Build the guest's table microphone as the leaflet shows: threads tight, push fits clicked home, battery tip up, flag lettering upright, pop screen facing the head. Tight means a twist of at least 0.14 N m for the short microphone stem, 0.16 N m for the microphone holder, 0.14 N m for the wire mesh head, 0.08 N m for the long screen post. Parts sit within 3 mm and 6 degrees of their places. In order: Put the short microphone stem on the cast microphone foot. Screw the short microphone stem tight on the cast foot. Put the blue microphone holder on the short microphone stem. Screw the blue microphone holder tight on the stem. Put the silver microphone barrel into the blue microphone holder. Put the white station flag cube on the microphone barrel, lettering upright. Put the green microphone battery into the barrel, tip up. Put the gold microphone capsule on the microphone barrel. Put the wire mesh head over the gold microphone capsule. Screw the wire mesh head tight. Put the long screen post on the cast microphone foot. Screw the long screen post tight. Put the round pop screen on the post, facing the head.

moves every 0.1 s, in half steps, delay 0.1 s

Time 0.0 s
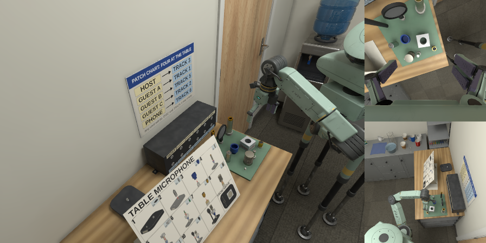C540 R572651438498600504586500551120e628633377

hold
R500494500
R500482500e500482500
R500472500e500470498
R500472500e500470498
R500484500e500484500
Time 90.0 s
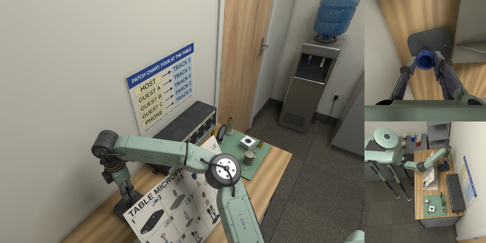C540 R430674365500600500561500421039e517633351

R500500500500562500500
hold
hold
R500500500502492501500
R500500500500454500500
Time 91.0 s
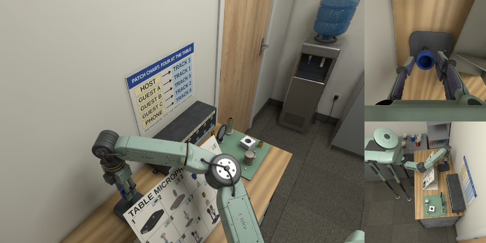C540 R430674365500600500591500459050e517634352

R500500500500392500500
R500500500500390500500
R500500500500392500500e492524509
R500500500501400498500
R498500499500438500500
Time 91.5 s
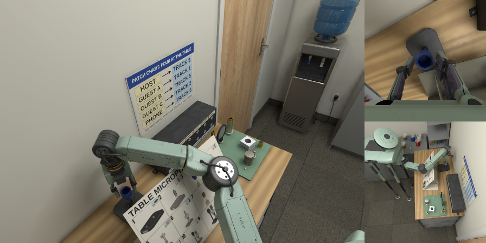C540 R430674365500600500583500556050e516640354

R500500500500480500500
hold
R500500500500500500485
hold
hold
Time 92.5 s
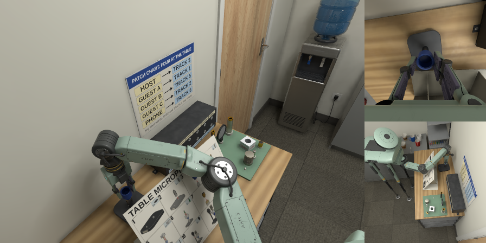C540 R430674365500600500572500570039e515641355

R502500501500586500500
R500500500500606500500
R500500500500610500500
R502500501500612500500
R502500501500608500500
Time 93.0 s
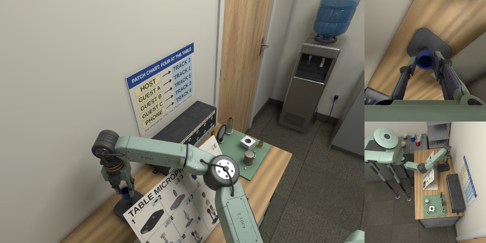C540 R430674365500600500600500492039e516637353

R500500500500608500500
R500500500500606500500e503484492
R500500500500608500500
R500500500500600500511
R500500500500562500500
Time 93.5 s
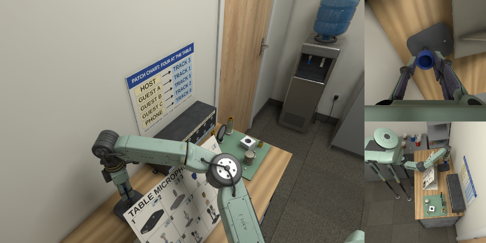C540 R430674365500600500545500411039e518632351

R500500500500522500500
hold
R500500500500492500500
R500500500500454500500
R500500500500412500500
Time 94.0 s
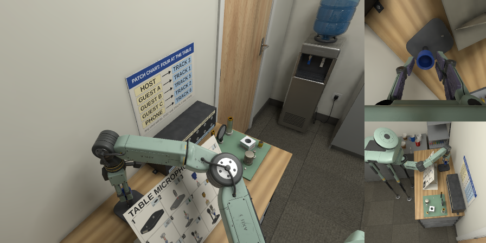C540 R430674365500600500534500406050e518630350

R500500500501394498500
R500500500500390500500
R500500500500394500500
R500500500500392500500
R500500500500390500500
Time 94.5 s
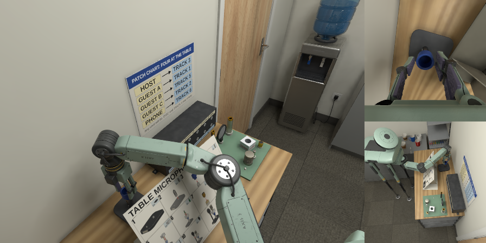C540 R430674365500600500598500478050e517635352

R500502500500394500500
R500500500500392500500
R500500500500400500500
R498500499500436500500
hold
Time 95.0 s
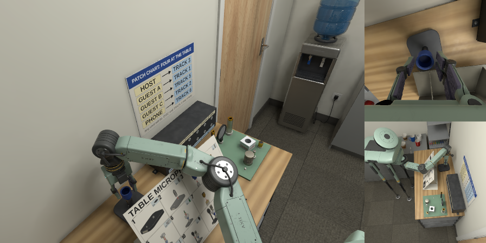C540 R430674365500600500578500563050e516640354

R500500500
R502500501500500500485
hold
R500500500
hold
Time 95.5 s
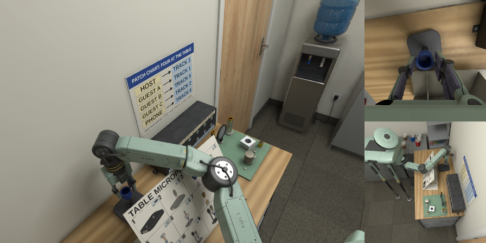C540 R430674365500600500571500570041e516641354

hold
hold
R500500500500508500495
R500500500500546500500e502500501
R500500500500588500500
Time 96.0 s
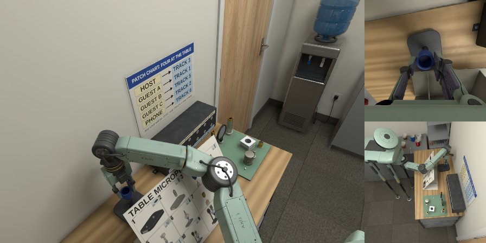C540 R430674365500600500573500569039e516641354

R500500500500604500500
R500500500500608500500
R500500500500608500500
R500500500500610500500
R500500500500608500500
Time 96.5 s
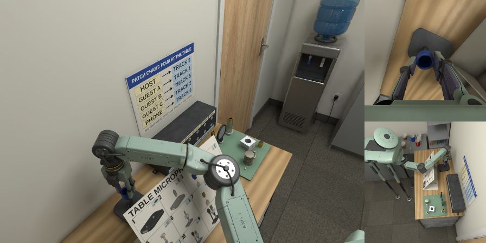C540 R430674365500600500596500472039e517637353

R500500500500608500500
R500500500500608500500
R500500500500602500511e501484491
R500500500500562500500
R500500500501522498500
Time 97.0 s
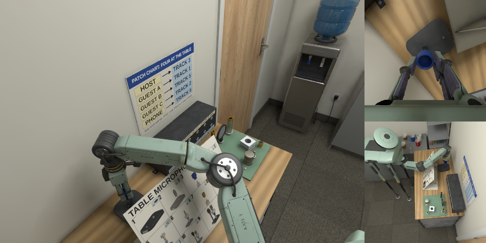C540 R430675365500600500532500405042e518631350

hold
R500500500500492500500
R502500501500454500500
R502500501500412500500
R500500500500394500500
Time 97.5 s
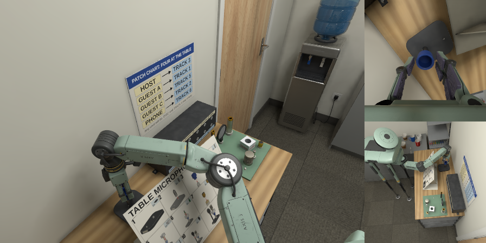C540 R430674365500600500550500413050e518631350

R498500499500392500500
R498500499500392500500
R499500502500394500500
R500500500500392500500
R500500500500390500500
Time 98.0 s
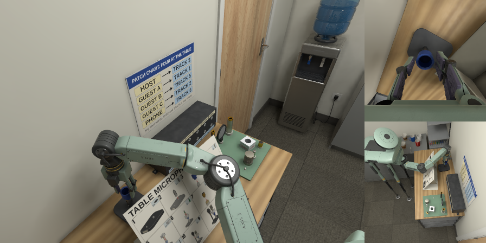C540 R430674365500600500600500497050e517637353

R500500500500390500500
R500500500500400500500
R500500500500440500500
R500500500500476500500
hold
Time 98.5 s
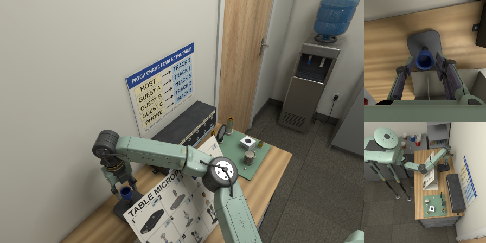C540 R430674365500600500572500569050e516641354

R500500500500500500484
hold
hold
hold
R500500500
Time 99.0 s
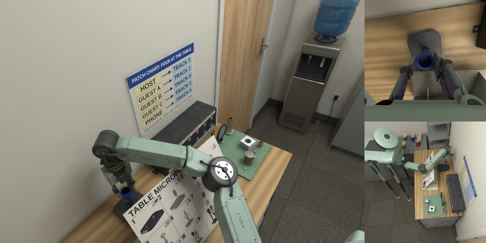C540 R430674365500600500571500571040e516641354

hold
R500500500500502500494
hold
hold
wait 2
R502500501500546500500
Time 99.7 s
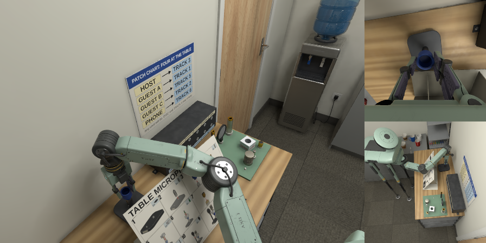C540 R430674365500600500571500570039e516641354

R500500500500592500500e502490497
R500500500500606500500
R500500500500606500500
R500500500500608500500
R500500500500610500500
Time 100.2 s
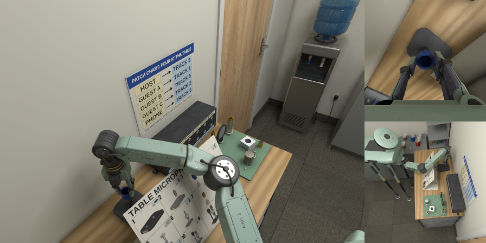C540 R430674365500600500600500503039e517638353

R500500500500608500500
R500500500500608500500
R500500500500610500500
R500500500500600500511e503484492
R500500500500564500500
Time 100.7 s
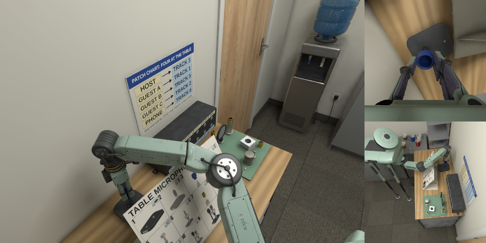C540 R430674365500600500545500411039e518632351

hold
hold
R500500500500492500500
R500500500500454500500
R500500500500414500500
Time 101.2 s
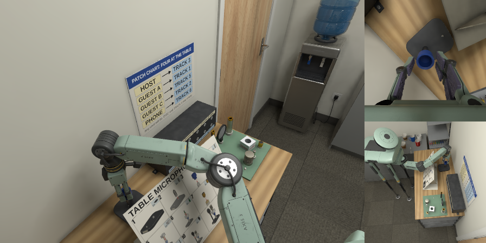C540 R430674365500600500534500406050e518631350

R500500500500394500500
R500500500500390500500
R500500500500390500500
R500500500500392500500
R500500500500390500500
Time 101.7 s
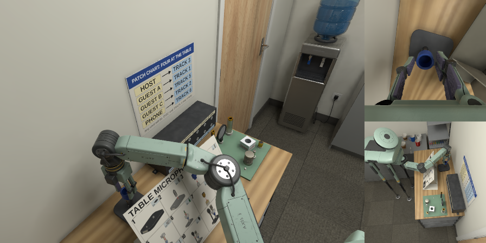C540 R430674365500600500598500478050e517636353

R498500499500392500500
R500500500501390498500
R500500500500400500500
R500500500500440500500
R500500500500478500500
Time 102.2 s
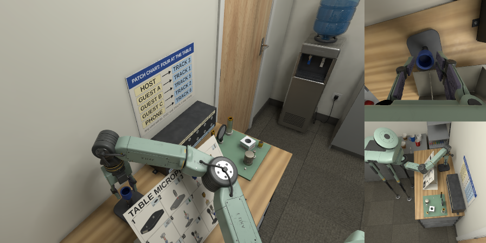C540 R430674365500600500574500568050e516641354

hold
R500500500500500500484
hold
hold
hold
